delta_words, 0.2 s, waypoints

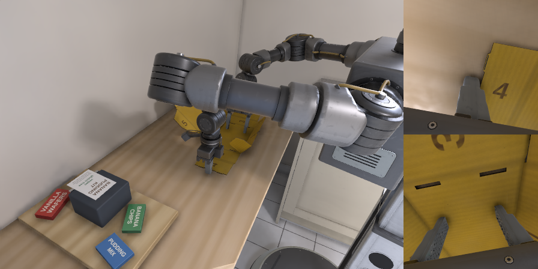R 172 594 957, -14 94 -32, 92 0 -39, 70. L 41 600 680, 0 100 0, 42 0 91, 0. Base. Camera 1517, 1 55 83, 100 -3 0

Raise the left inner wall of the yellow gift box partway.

R down 5 close 1 L down 3 away 1 tipaway 0 open 1 B500500500
